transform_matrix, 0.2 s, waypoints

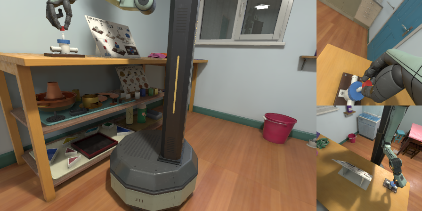R 480 150 951, 0 0 -100, 65 76 0, 11, tips 20 38 149, 32 66 151, 8 71 150, -14 52 67. Base. Camera -214 868 836, 22 -92 -31, -97 -25 5
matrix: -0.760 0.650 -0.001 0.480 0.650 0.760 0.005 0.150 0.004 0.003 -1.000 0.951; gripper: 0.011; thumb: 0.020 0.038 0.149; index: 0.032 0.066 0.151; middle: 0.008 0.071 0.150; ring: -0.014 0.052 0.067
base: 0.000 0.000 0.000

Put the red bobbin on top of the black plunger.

matrix: -0.759 0.651 -0.005 0.480 0.651 0.759 0.010 0.149 0.011 0.004 -1.000 0.944; gripper: 0.000; thumb: 0.022 0.050 0.146; index: 0.030 0.059 0.148; middle: 0.008 0.067 0.148
base: 0.001 0.000 0.000
